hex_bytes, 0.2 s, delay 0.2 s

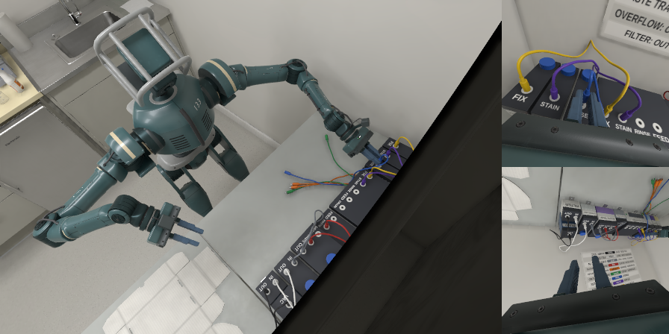R -291 718 256, 79 58 -22, 27 -1 96, 25. L 301 892 565, 67 45 -59, -66 -1 -75, 11. Base. Camera 1039, -16 82 54, 98 19 0

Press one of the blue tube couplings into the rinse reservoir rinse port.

800800800800800800C537A87FC8257FD7EC7FDFFF800800800
